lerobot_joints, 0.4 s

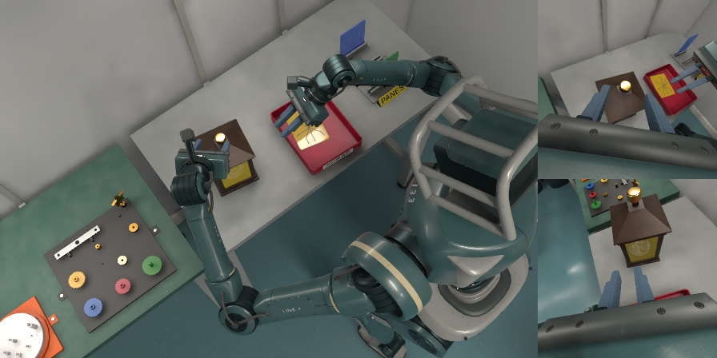R joints 60 16 -52 98 -112 72 -8, 492 82 186, 21 71 -67, 96 -29 0, 22. L joints 49 48 -14 102 -97 86 -17, 537 258 275, 52 -58 -63, -75 -66 -1, 56. Torso joints 350. Base. Camera -35 479 1403, 34 -21 -92, -68 -73 -8
{"right_j1.pos": 60.2, "right_j2.pos": 15.8, "right_j3.pos": -51.7, "right_j4.pos": 98.1, "right_j5.pos": -111.6, "right_j6.pos": 72.1, "right_j7.pos": -7.6, "right_grip.pos": 20, "left_j1.pos": 49.4, "left_j2.pos": 48.3, "left_j3.pos": -13.9, "left_j4.pos": 101.8, "left_j5.pos": -96.9, "left_j6.pos": 85.7, "left_j7.pos": -16.7, "left_grip.pos": 51, "t1.pos": 350.0, "forward.pos": 0.0, "left.pos": 0.0, "turn_left.pos": 0.0}

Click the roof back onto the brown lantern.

{"done": true}
